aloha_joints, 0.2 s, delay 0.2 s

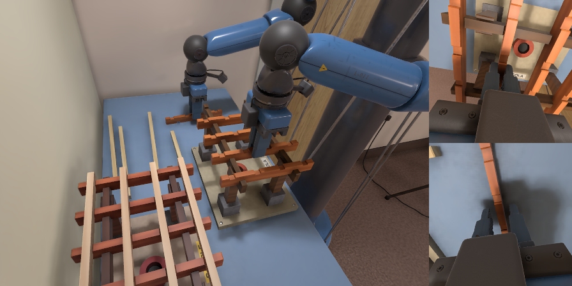R joints 1 -14 91 0 -78 -4, 332 -218 791, 0 0 -100, 5 -100 0, 29. L joints -23 -21 123 0 -102 23, 284 131 933, 0 1 -100, 0 -100 -1, 10. Torso joints 816. Base. Camera 515 464 1299, -27 -69 -68, -95 30 8
[-0.401, -0.370, 2.144, -0.007, -1.781, 0.397, 0.10, 0.013, -0.237, 1.588, 0.003, -1.355, -0.062, 0.31, 0.816, 0.000, 0.000, 0.000]

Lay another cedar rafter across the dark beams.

[-0.402, -0.370, 2.141, -0.007, -1.777, 0.398, 0.24, 0.014, -0.225, 1.539, 0.003, -1.316, -0.056, 0.00, 0.816, 0.000, 0.000, 0.000]
